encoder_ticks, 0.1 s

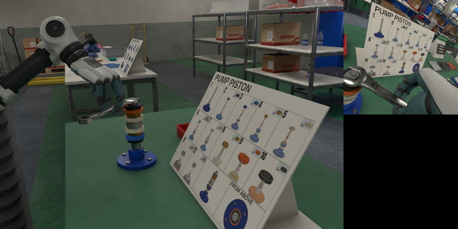R joints 1 16 123 -13 -94 49, 405 -363 1000, 10 -1 -99, 66 -75 7, 14, tips 15 32 124, 24 62 125, 8 61 125, -10 43 56, -22 41 51. Torso joints 444. Base. Camera 241 -1144 1209, 38 88 -29, 91 -40 -4
2058,2233,3449,1896,975,2610,14,15,32,124,24,62,125,8,61,125,-10,43,56,-22,41,51,444,0,0,2048

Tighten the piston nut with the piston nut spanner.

2063,2227,3449,1894,968,2606,0,17,60,112,22,48,120,5,45,118,-10,42,56,-21,40,52,444,0,0,2048
